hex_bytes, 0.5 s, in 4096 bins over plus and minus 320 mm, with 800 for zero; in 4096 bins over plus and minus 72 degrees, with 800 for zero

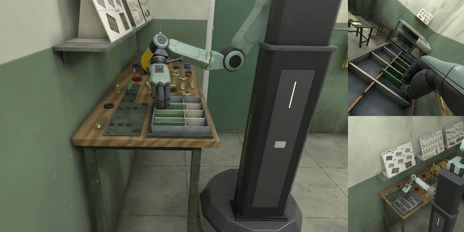R -35 367 887, 2 100 -10, 3 -10 -99, 0, tips 20 46 148, 30 64 150, 9 64 149, -14 51 67. Base. Camera 407, 1 43 90, 100 -2 0

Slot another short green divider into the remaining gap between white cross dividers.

7FE7FB828800800800FFF800800800800800800800800800800800800800800800
